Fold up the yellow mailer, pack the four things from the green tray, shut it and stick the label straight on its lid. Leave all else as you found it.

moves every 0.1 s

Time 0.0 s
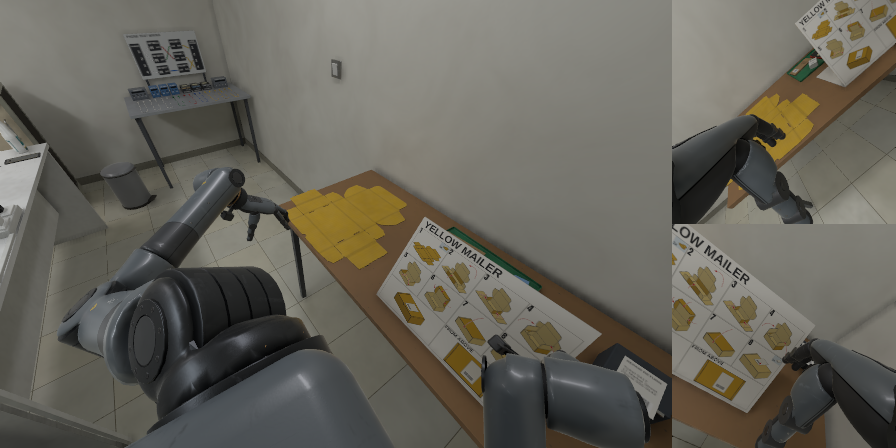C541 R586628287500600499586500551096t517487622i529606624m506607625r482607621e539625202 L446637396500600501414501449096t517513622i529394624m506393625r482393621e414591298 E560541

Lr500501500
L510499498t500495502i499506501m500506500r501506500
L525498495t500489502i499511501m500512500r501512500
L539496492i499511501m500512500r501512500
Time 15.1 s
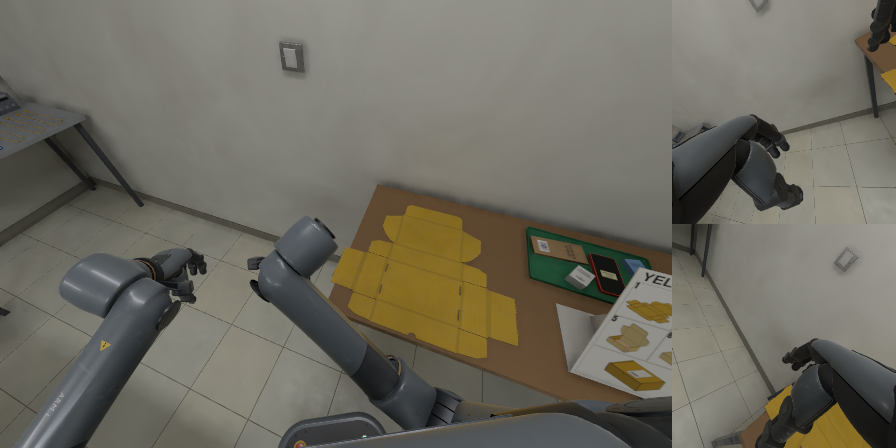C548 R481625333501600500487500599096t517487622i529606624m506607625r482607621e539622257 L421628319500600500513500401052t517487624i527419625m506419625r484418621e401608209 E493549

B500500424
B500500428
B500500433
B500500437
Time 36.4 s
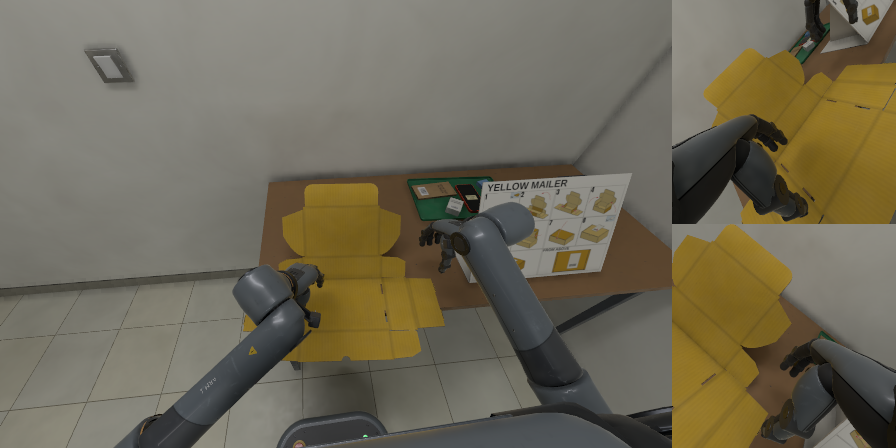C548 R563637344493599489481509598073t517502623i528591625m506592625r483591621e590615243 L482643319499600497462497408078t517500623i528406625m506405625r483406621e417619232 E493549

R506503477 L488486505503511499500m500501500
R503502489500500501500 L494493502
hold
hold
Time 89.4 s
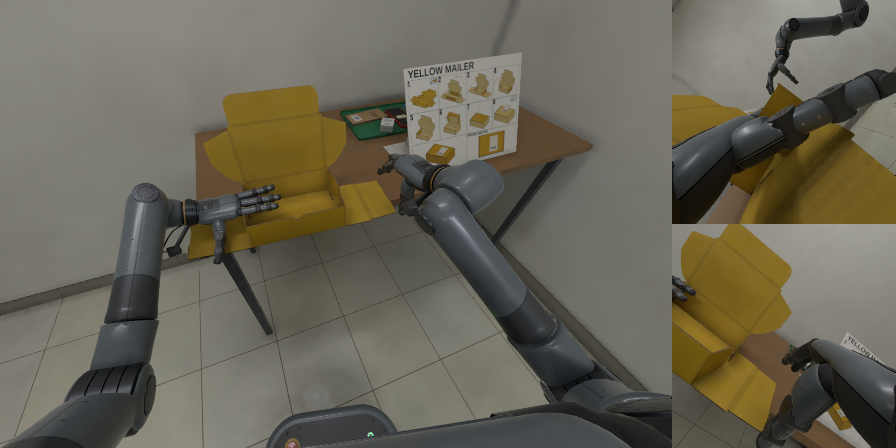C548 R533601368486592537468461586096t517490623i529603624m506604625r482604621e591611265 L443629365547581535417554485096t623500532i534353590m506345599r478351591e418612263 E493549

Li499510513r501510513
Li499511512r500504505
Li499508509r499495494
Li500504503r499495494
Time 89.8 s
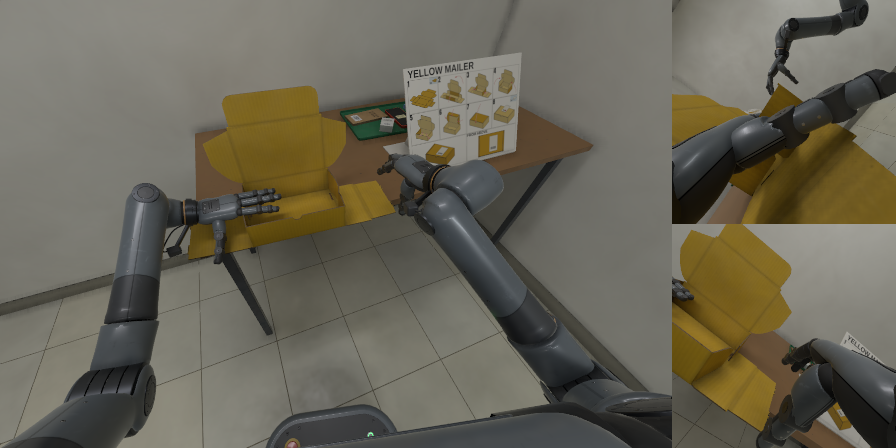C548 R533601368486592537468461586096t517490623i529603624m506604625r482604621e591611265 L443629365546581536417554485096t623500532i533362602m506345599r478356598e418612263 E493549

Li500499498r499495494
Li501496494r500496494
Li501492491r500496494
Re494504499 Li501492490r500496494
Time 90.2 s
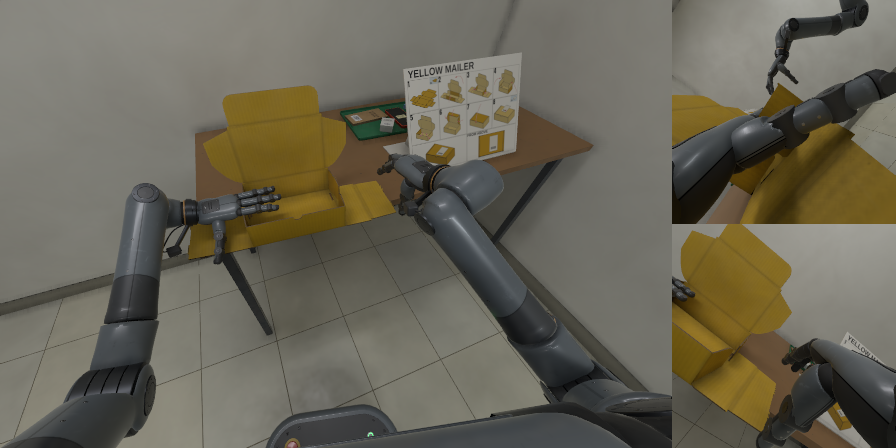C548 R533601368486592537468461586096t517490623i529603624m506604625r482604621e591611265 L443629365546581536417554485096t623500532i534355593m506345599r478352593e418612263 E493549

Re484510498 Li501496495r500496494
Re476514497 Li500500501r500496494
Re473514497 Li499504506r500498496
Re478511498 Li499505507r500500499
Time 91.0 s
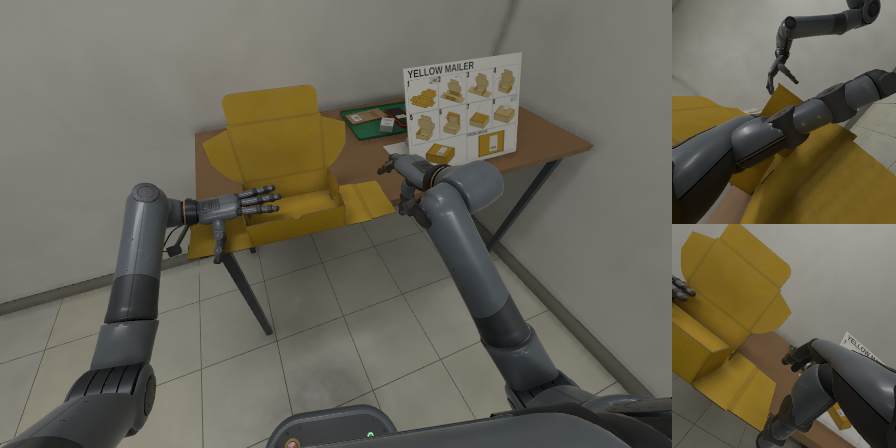C548 R533601368486592537468461586096t517490623i529603624m506604625r482604621e579617264 L443629365546581535417554485096t623500532i533362602m506345599r478351591e418612263 E493549

Li500500499
R500504502501500500500t500504501i500496501m500497500r500498500 Li501496494r500501501
R502516502507502502500t500510501i499490501m500491500r501492500 Li501494493
R505528502512504504500t500513501i499488500m500488500r501489500 L500515499i501493490r500502503
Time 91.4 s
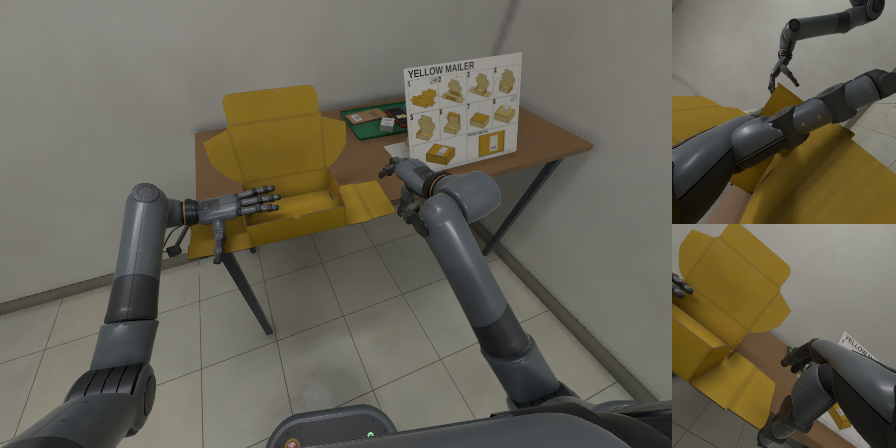C548 R534605369485589543470455584084t517497624i528596626m506598625r483599621e579618260 L443629365547581535417554485096t623500532i534356594m506345599r478351591e418612263 E493549

R506535502513504504500t500511500i499490499m500488500r501489500 Li501495494r501506507
R505536503512503504500t500509499i499492499m500488500r501489500 Li500499500r501509510
R502535502509502503500t500509500i499490500m500489500r501489500 Li499504506r501508509
R500531502507501502500t500505500i499494500m500495500r501491500 Li499505507r501508508
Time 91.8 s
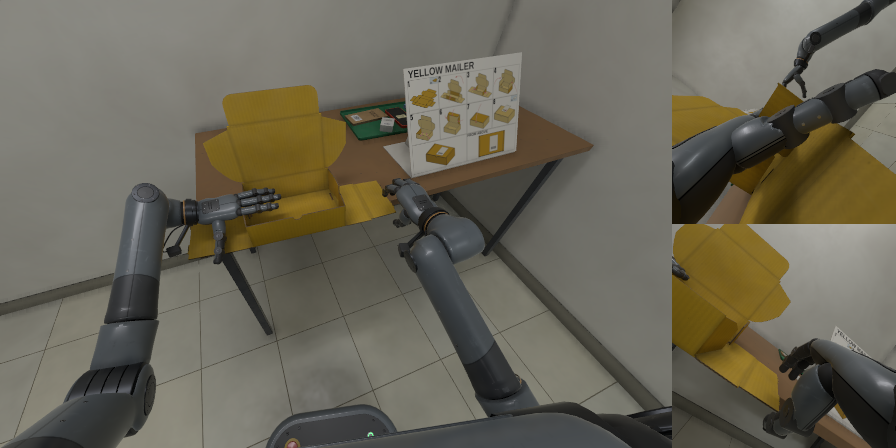C548 R536619369482580557476440577059t517509624i527584625m506584625r484585621e574622244 L443629365547581536417554485096t623500532i534354592m506345599r479359601e418612263 E493549

R500526502505501501500t500505500i500495500m500496500r500496500 Li499509511r500503504
R499521504m500499500r500498500 Li499508509r500498499
R497513510501500500500t500513499i499493500m500495500 Li499507508r499493493
R495506516t499500500i500499500m500499500 Li499505506r499491489
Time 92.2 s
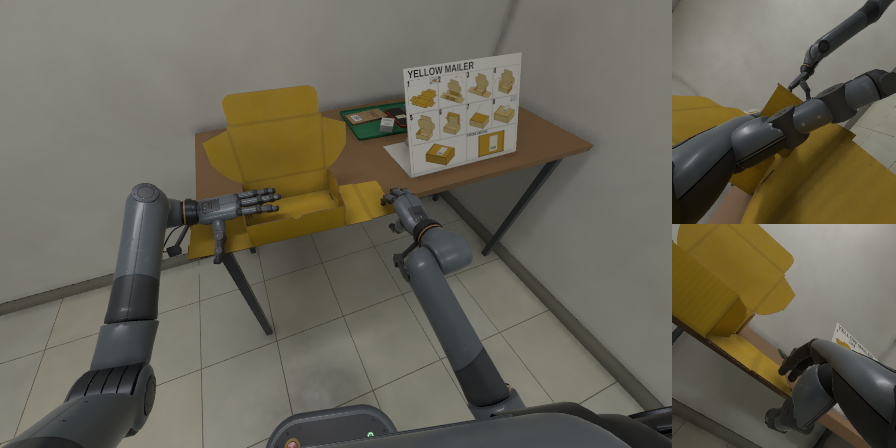C548 R535626372482578560477437574047t517516624i526579625m506581625r484582621e570623241 L443629365546581536417554485096t623500532i533361600m506345599r478356598e418612263 E493549

R494503518t499499500 Li500502503r499496494
R494502517 Li500499499r499496494
R495498516t500498500 Li501495495r500496494
R496493514 Li501493492
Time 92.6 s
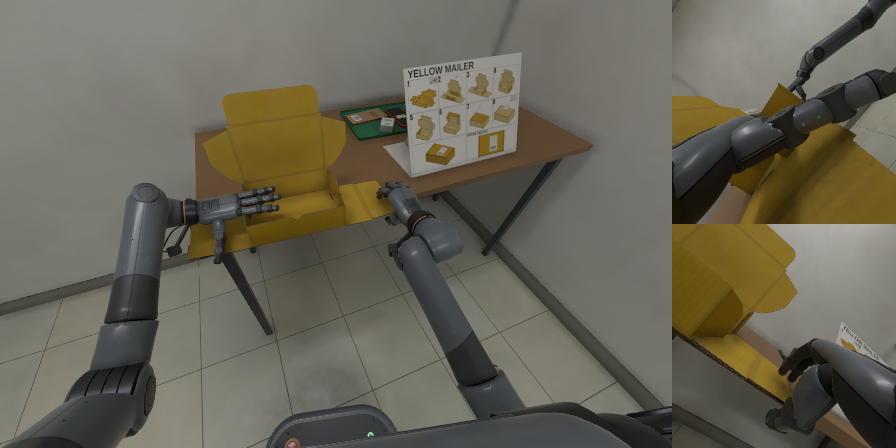C548 R533626379482578560477437574051t516513624i527580625m506581625r484582621e568623248 L443629365546581536417554485096t623500532i533357596m506345599r478352592e418612263 E493549

R497485509500499500500 Li501494491r499496494
R499478504501498500500 Li501496494r500496494
R499471501501497500500 Li501496494r500497494
R497467500502497501500 Lr500499497
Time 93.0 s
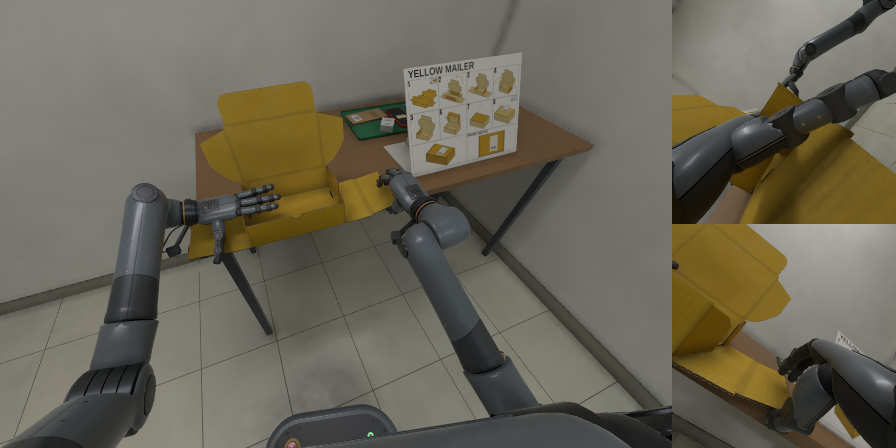C548 R533615380480577561475436573052t517512624i527580625m506581625r484582621e572622252 L443629365547581535417554485096t623500532i534351587m506345599r477348587e418612263 E493549

R494465498503497501500 Li500497496r500501502
R490467495504497502500 Li500501502r500502503
R485470494505496502500 Li499505509r500502503
R481471494505496502500 Li499509513r501504506
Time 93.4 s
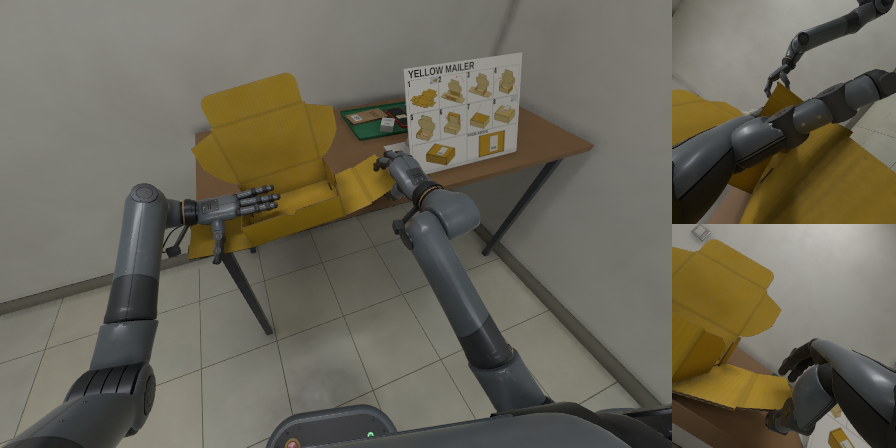C548 R528600377475572565473431567052t516512624i527580625m506581625r484582621e574621255 L443629365547581536418555485096t623500532i534351588m506345599r478351590e418612263 E493549

R478473493505497502500 Li499510513r501508509
R476475493504498502500 Li499510512r501509510
R472480492504498502500t502502500 Li499511512r501507508
R469485492503498502500 Li499510510r501506506
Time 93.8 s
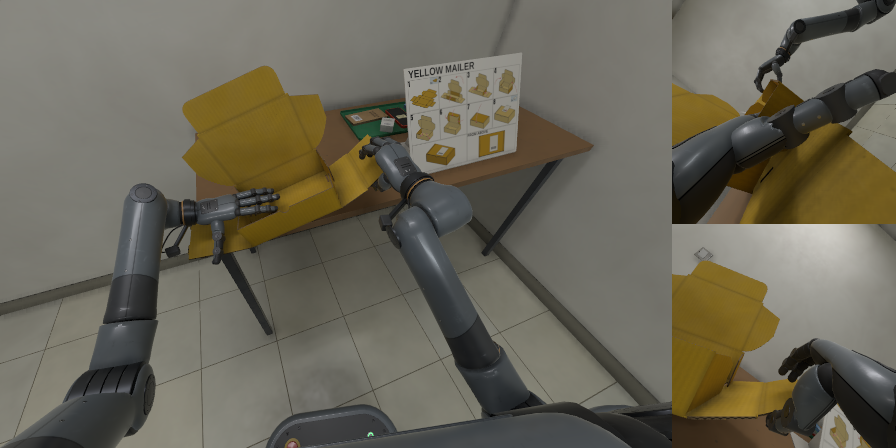C548 R517590373470567568473426561053t515512624i527580625m506581625r484582621e569622257 L443629365547580536418555486096t623500532i533363603m506345599r478359600e418612263 E493549

R467488492503497502500t503502500e488502504 Li499504504r500502503
R466491492502497501500e493500505 Li501495495r500499499
R466496491501497501500t503502500e497499506 Li501492492r499494493
R466501492500497501500t503502500e492500504 Li501492491r499492490
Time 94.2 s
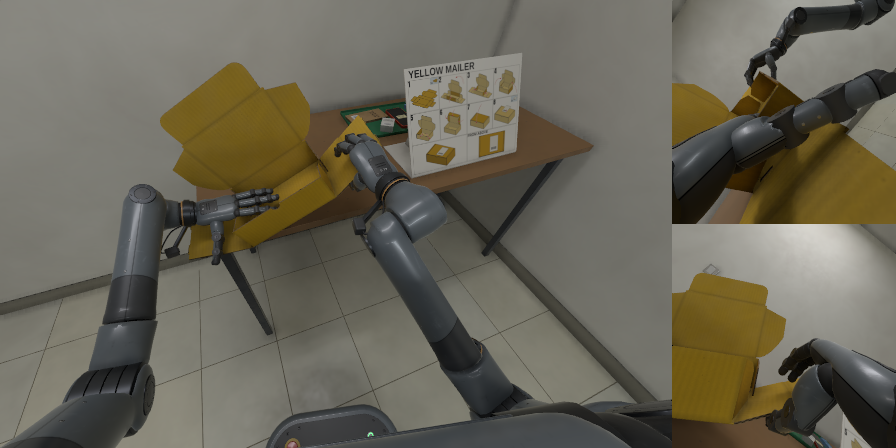C548 R503586368466564569471424558053t516512623i527580625m506581625r484582621e566622259 L442629365548580536418555486096t623500532i533360600m506345599r478356597e418612263 E493549

R469506493e481503497 Li501494492r499491489
R477510496499498500500t503502500e482503494 Li501494492m500499498
R495516502497495498500 L503512502i501494492m500496495r500500501
R512520508496491497500t499500500 L502508501i500502503m500500499r501505507
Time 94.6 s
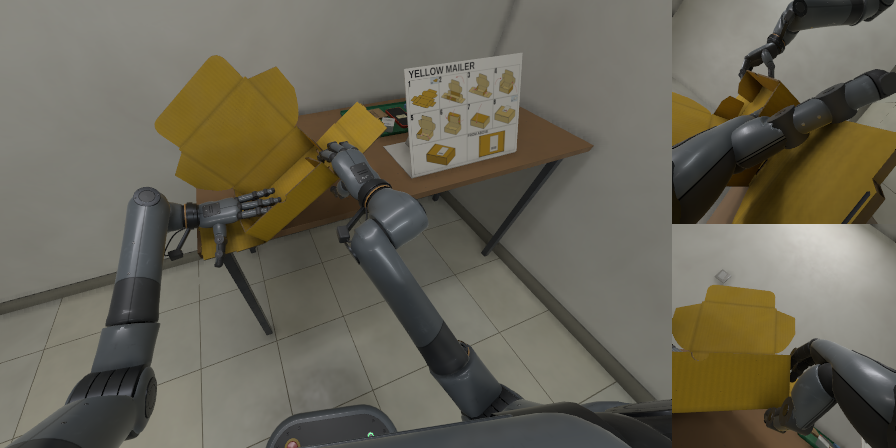C548 R497591367463567565466426558051t519514623i527581625m506581625r484582621e563623258 L443631365547580537417555486096t623500532i534353590m506344599r478350590e419612262 E493549

R521523511495489497500t498499500 L502510501i499505507m500499498
R520523512494488497500 L502512501i499506509r501505506
R513522510496486497500 L500514500i499508509
R505521508498483498500r500499499 L499515500m500497496
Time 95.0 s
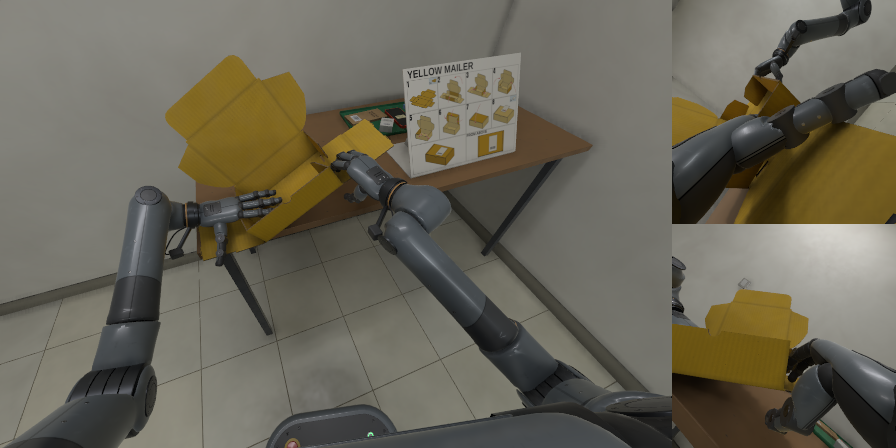C548 R502600370455571554453430553052t517513623i527581625m506581625r484583621e583615266 L443631366546581536417554485096t623500532i533362602m506347602r478356597e418612263 E493549

R499521506498481499500 L498516499501500501500i500496496
R496519506498481500500 Li501495495
R494514505497483499500r500497500 Lr500499499
R494511504497484497500r500496500 Li501495495
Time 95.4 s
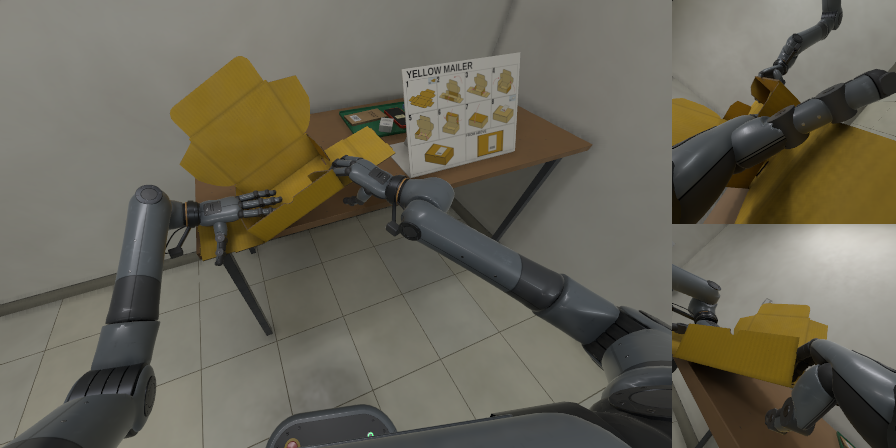C548 R500604372443572539440430540052t517513623i527581625m506581625r484583620e602594278 L443631366545582535416553485096t623500532i533359599m506346600r478356597e418612263 E493549

R498511508497488495500e516447532 L498516499i501496494
R500508508497489495500r500496500e496491514
R496504503498487497500r500496501e486516506 Li501496494
R495502503498484498500 Lm500499498
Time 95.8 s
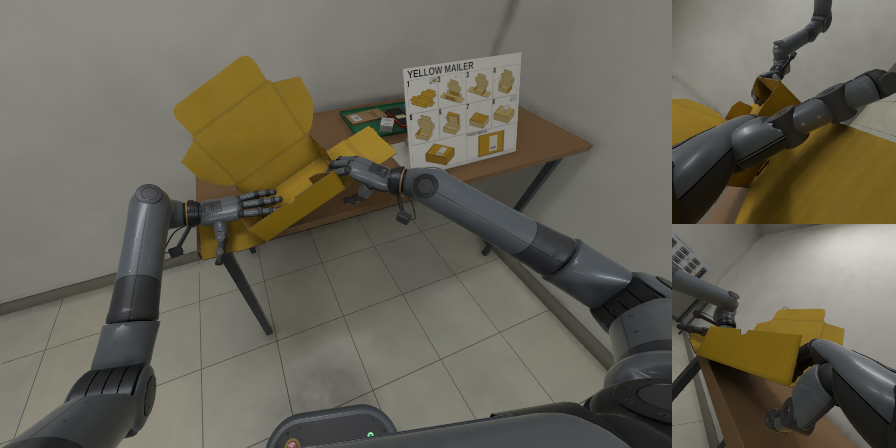C548 R500605373440575528431434530052t517513623i527581625m506581625r484582621e604585287 L443630366545582535416552484096t623500532i533357596m506345600r478355596e418612263 E493549

R495503505498483497500 L498515499r500501501
R495503506498482496500r500497500 Li501496494
R495504506498482496500 L499515499m500497496r500502502
R496503505498487497500 Li501496494r500501501
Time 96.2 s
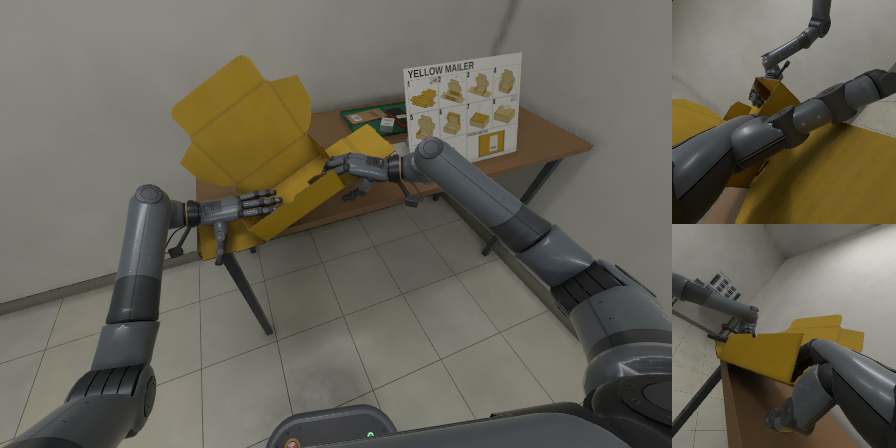C548 R499606374438578511423437512052t517513623i527581625m506581625r484580621e595588294 L443630365545582535416553485096t623500532i534354593m506346601r478357598e418612263 E493549

Li501496494
Rr500498500 L499515500i501496494m500498498r500498498
Li501496494
Rt503495500 Lr500497497
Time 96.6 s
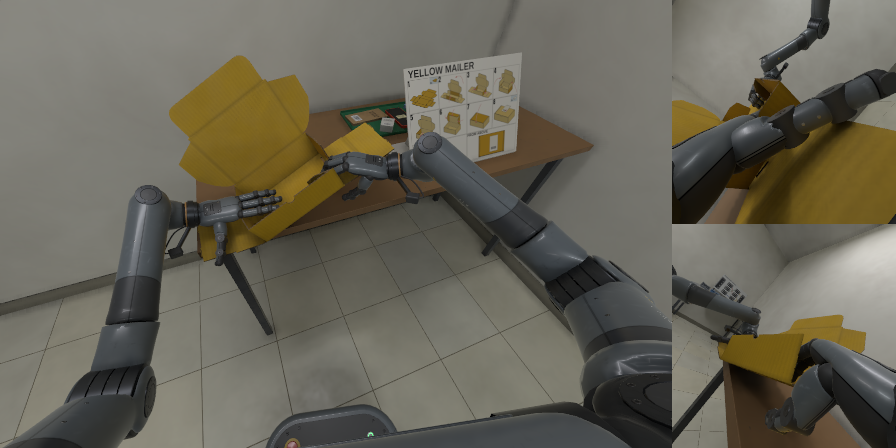C548 R499605374439578510422438511052t517513623i527581625m506581625r484581621e594587295 L443630365545582536416553485096t623500532i534350587m506344599r478355596e418612263 E493549

Rt515485501 Li500501501m500502502
Rt514480500 Li500503505
Rt514476496
Rt515475491
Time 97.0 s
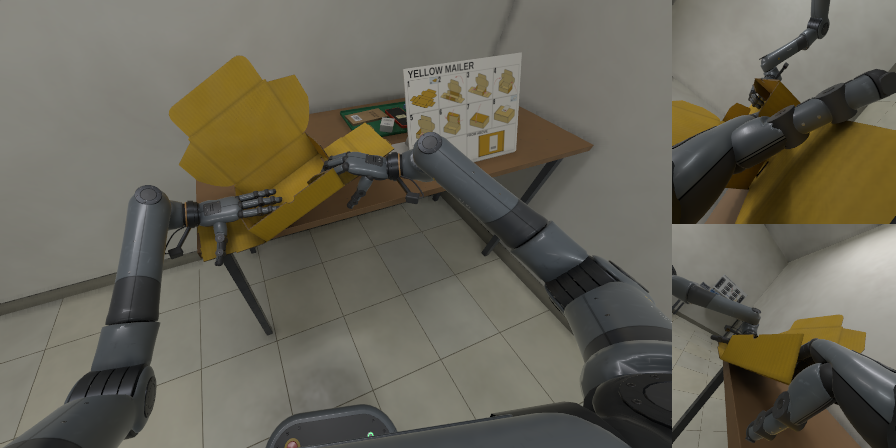C548 R499605374439578510422438511075t533490623i527581625m506581625r484581621e594587295 L443630365545582536417553485096t623500532i534353591m506347601r478354595e418612263 E493549

Rt515477488
Rt515483489
Rt515487489
Rt516494491
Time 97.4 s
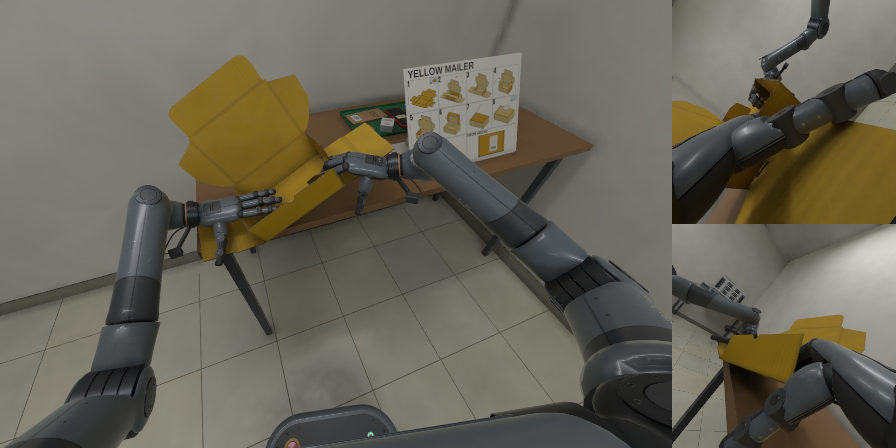C548 R499605374439578510422438511091t553473612i527581625m506581625r484581621e594587295 L443630365545582536417553485096t623500532i534353591m506347601r478354595e418612263 E493549

Rt516496491
Rt515496490
Rt515497489
Rt515499489
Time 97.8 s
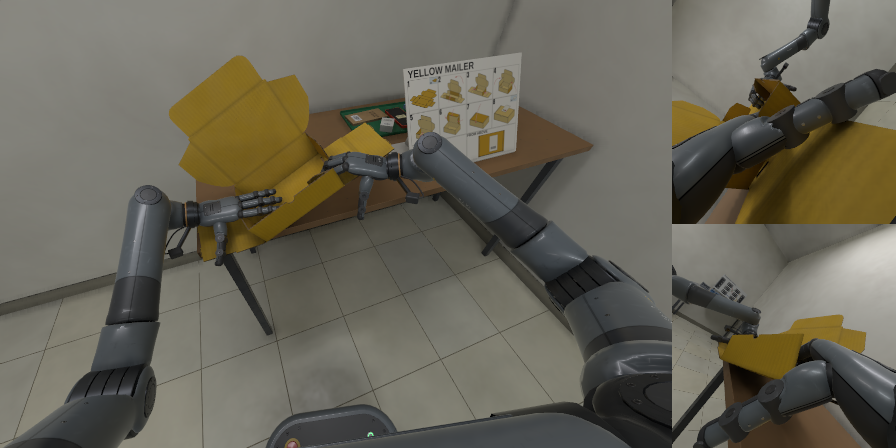C548 R499605374439578510422438511094t572471601i527581625m506581625r484581621e594587295 L443630365545581536417553485096t623500532i534353591m506347601r478354595e418612263 E493549

Rt514501490
R500505502t514503490 L500514501
R501507502500500498500 L501513501
R503510501499501497500 L503512502
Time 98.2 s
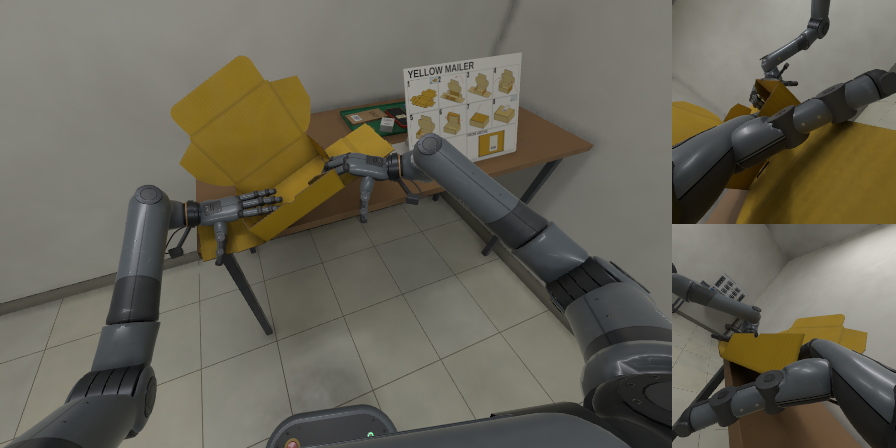C548 R499606374440579510422439512091t588474590i527581625m506581625r484581621e594587295 L443630365545581536417553485096t623500532i534353591m506347601r478354595e419612263 E493549

R504512500499501496500 L505511502500500499500
R505515500499501495500 L506509502
R504517500499501495500t512505489 L507508503500501500500
R504517500499501495500 L508507503500501500500
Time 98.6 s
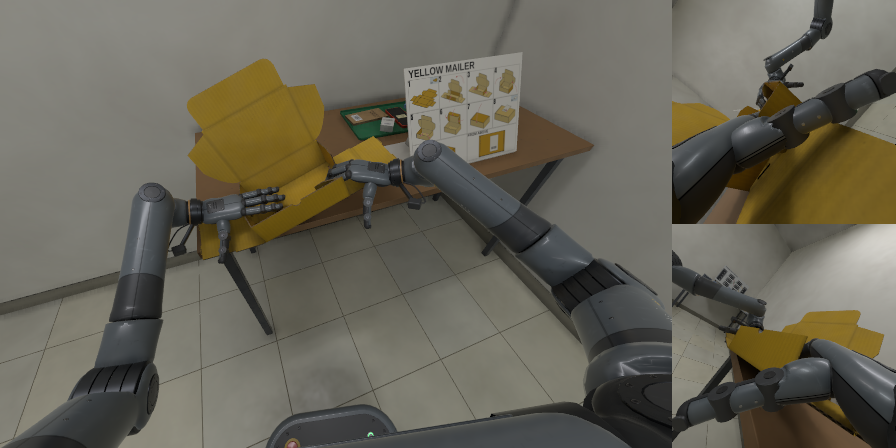C548 R502612373444582510419443514089t594476584i527580625m506581625r485579621e596587293 L446629366547582534417554485096t623500532i534353591m506347601r478354595e419612263 E493549

R504515499499501495500t512505489r500500501 L508507503500500500500i500502503m500501501
R504512499499501495500t511506488r500499500 L507507502r500499498
Rt510506487 Li500501502r500497496
Rt510506487 Li500499499r500497495
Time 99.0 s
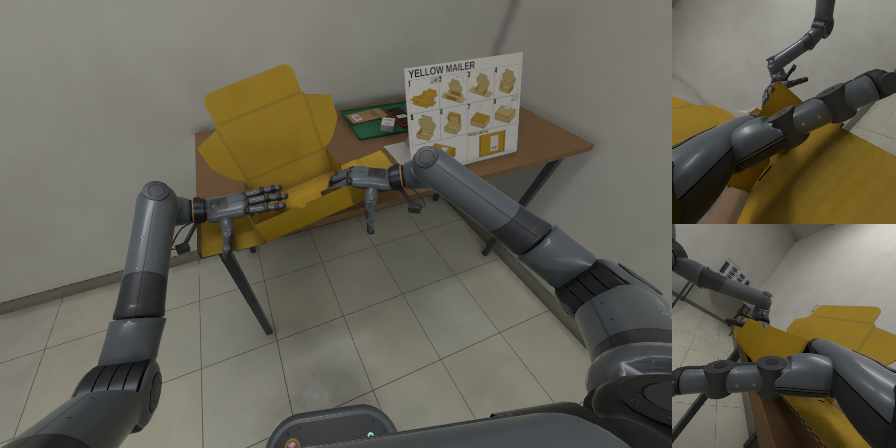C548 R504616373448585510416447516082t608483569i527580625m506581625r485578621e597587293 L447629367547581534417554485096t623500532i534355594m506348602r478352592e420612264 E493549

Rt509506486 Li500497495r500499498
Rt508506486 L500501501500500500500i501496494r500499498
Rt506504484
Rt505503483 Li499507509r500499499
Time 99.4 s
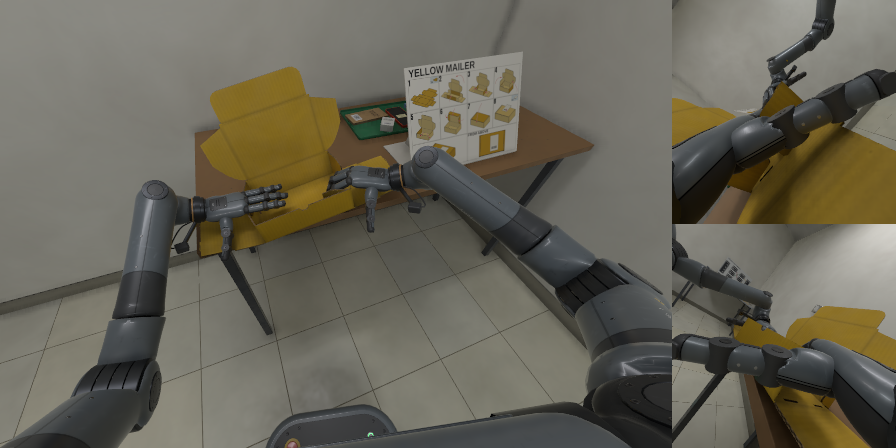C548 R504616372448585510416448516072t618492553i527580625m506581625r485578621e597587293 L447629366547581534417554485096t623500532i534351588m506348602r478352593e420612264 E493549

Rt505504483 L500502500i499510513r500499498
Rt504507485 Li499510513r500499499
Rt503506487 Li499508509r500501500
L499502500i500500499
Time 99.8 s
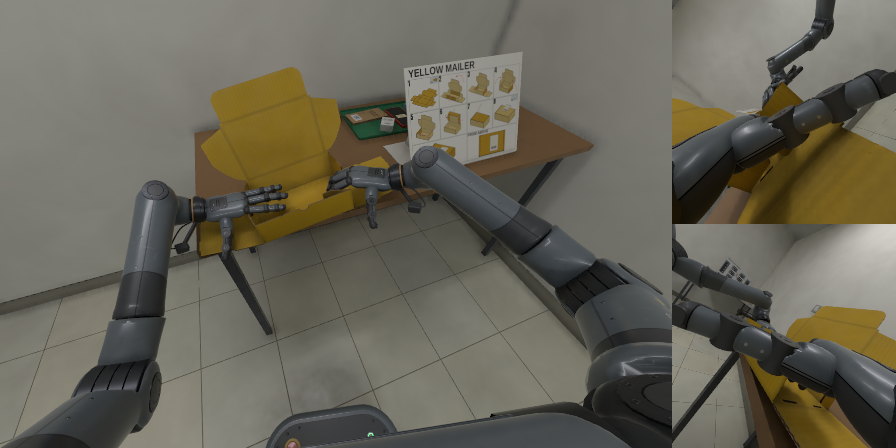C548 R504616372448585510416448516065t623500535i527580625m506581625r485578621e597587293 L447629366547581534417554485096t623500532i533363604m506348602r478354595e420612264 E493549

R500501499 L500503500i501495495
R500502498 L503503500i501495495r500498497
R501503498500501499500 L504502500i501495495
R501502499 Li501496495
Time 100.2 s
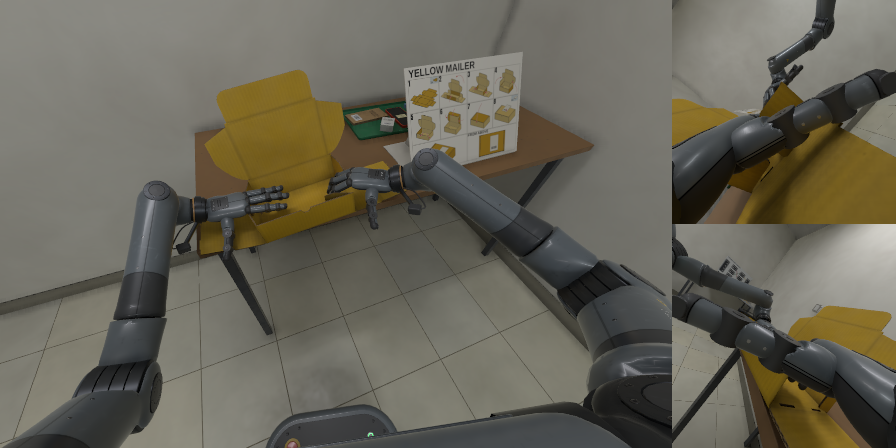C548 R504617372449586510416448516064t624500532i527580625m506581625r485578621e597587292 L448628366547581534417554485096t623500532i533359599m506348602r478355597e420612264 E493549

L501503501501499500500i501496495
Li501496495
R500500500 L501503500i501496494
Li501496494
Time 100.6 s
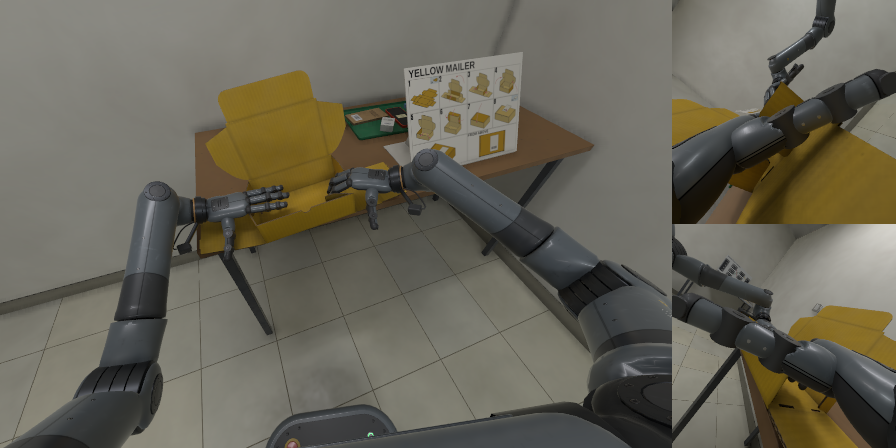C548 R504617372449586510416448516064t624500532i527580625m506581625r485578621e597587292 L448628367547581535418554484096t623500532i534355594m506348602r478355597e421612263 E493549

Li501496494
R500499499
Li501496494
R500499499 Li500497495
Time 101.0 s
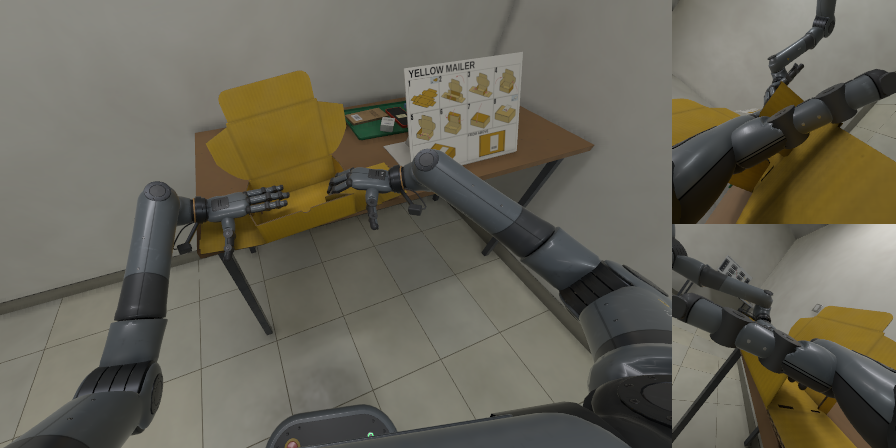C548 R504616371449586510416448516064t624500532i527580625m506581625r485578621e598586292 L448628367547581535418554484096t623500532i534351588m506348602r478355597e421612263 E493549

Li500499498
Li500501502
R501501500 L501503500i500503504
R501504500500500498500 L502503500i500503504
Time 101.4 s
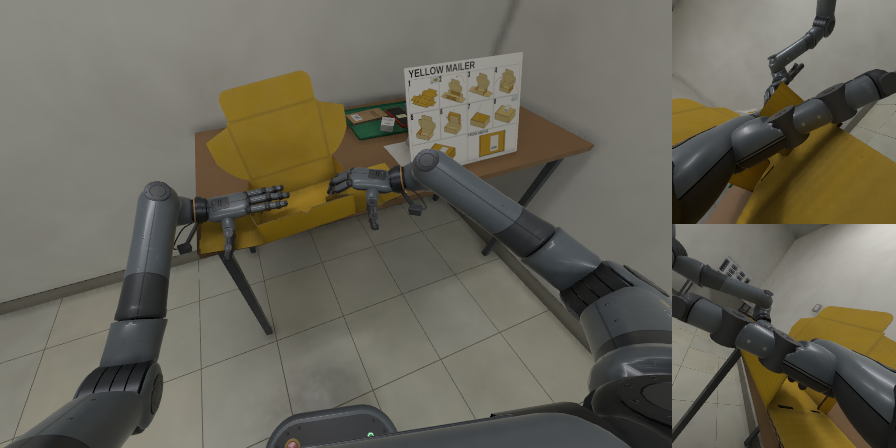C548 R504616371450586510416449516064t624500532i527580625m506581625r485578621e598586292 L449628367547581535418554484096t623500532i534353591m506348602r478355597e421612263 E493549

R502509500499500495500 L503503501i499504506
R502512500499499494500 L504504501i499508510
R503514500498499493500 L505504501500500500500i499509511
R502513500498499493500 L506504501i499505506r499496494
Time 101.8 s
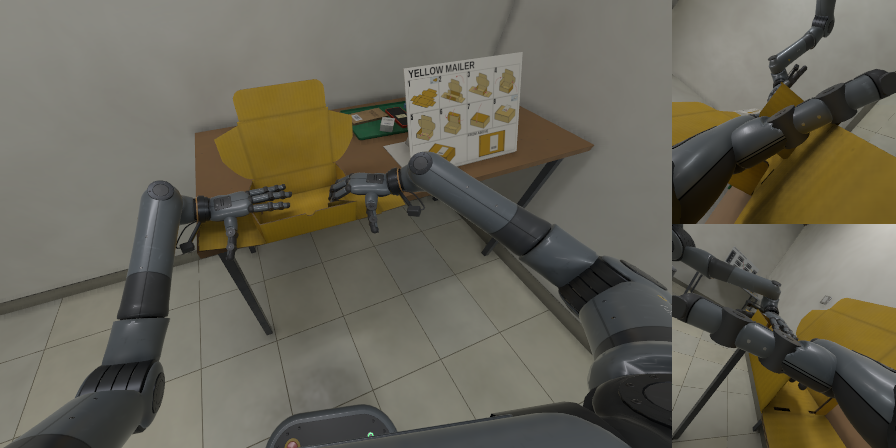C548 R505622371458590508411457517064t624500532i527580625m506581625r485578621e597585293 L450628367547581535418554484096t623500532i533361601m506348602r478355597e421612264 E493549

R502512501499499493500 L507505501i500499498
R502510501499499494500 L507506501500500500500i501496495
R502509500499499495500 L507506501i501495495r499496494
R501506500 L507507502500500500500
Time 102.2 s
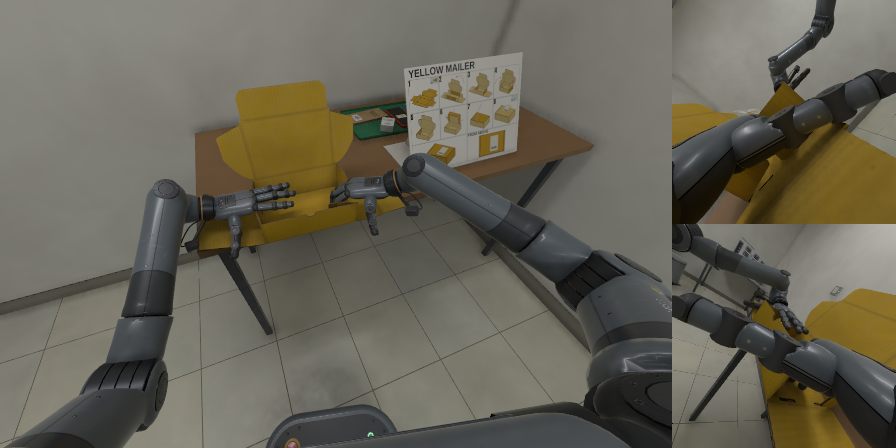C548 R507626371465593506408464516064t624500532i527581625m506581625r485578621e596584295 L453628368547581534418555484096t623500532i533358598m506348602r478353594e422612265 E493549

R500504500500500498500 L507507502i501496495r499496494
L507507501500500500500i501496494r499496494
L506508501i501496494r500496494
L504508501i501496494r500496494
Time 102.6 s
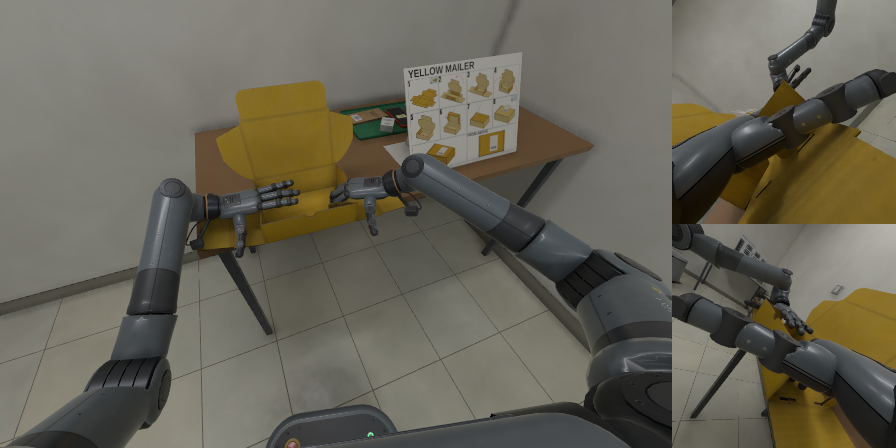C548 R506626371465594506408465516065t624500532i527581625m506582624r485578621e596584295 L455628369548581533418555484096t623500532i534354592m506348602r477349588e423612266 E493549

Li500500499r500498497
hold
R499503501 L499507499500500500500
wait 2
Li499504506m500505505r501507510
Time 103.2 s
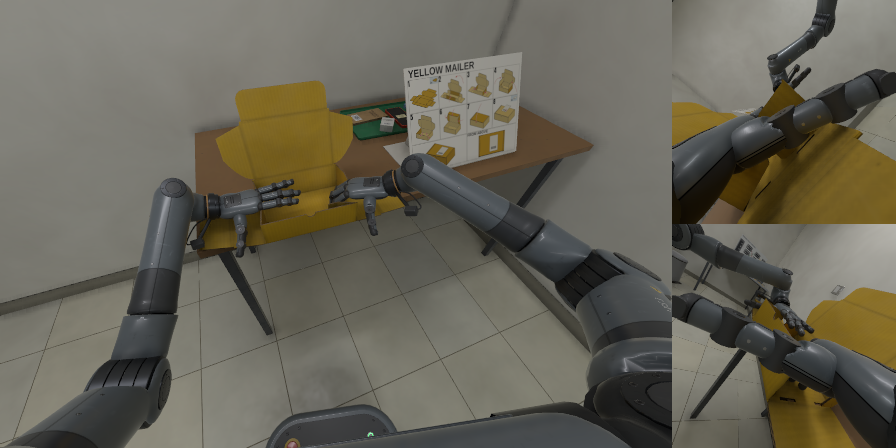C548 R506626371465594506408465516064t624500532i527581625m506582624r485578621e596584295 L455628369547582533418554484096t623500532i534354592m506348602r477348586e423612266 E493549

Lm500513512r501510514
Li499504506m500513512r501510513
Li499504506m500514511r501511512
Lm500515510r501505505
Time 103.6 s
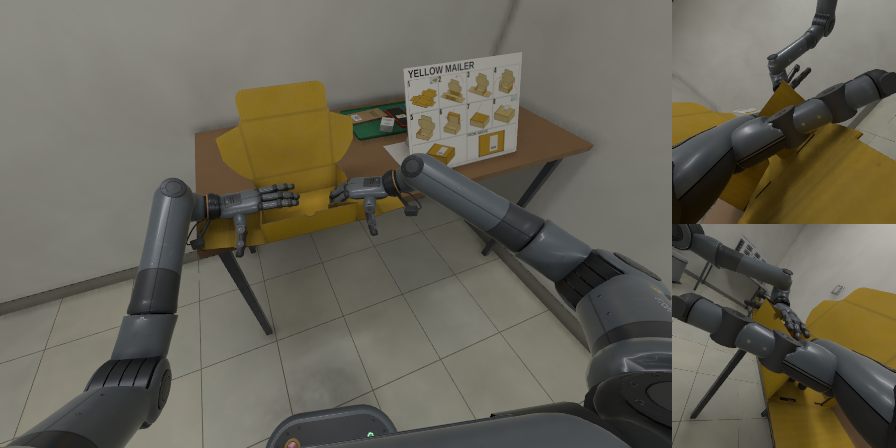C548 R506626371465594506408465516064t624500532i527581625m506582624r485578621e596584295 L455628369547582533418554484096t623500532i533359598m506361614r478359601e423612266 E493549

Li500502503m500515509r500501500
Li500499498m500516508r499495494
Li501496495m500516507r499494493
R501503500 L500507500m500516506r499491489
